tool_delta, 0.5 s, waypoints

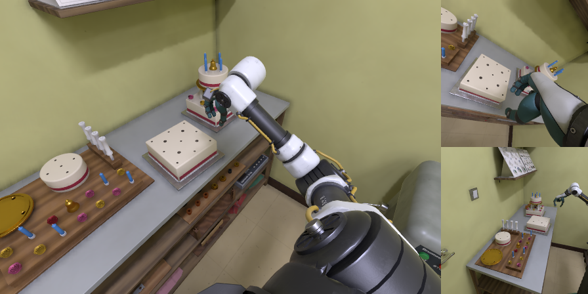R -14 426 577, -3 100 5, -58 -6 81, 38, tips 15 20 124, 24 74 125, 6 73 125, -10 40 66, -22 39 60. Base. Head -41 44. Camera 717, 0 70 72, 100 0 0

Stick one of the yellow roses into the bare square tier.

R529497550506501506501t500500500i500501500m500500500r500500500l500501500 E500500
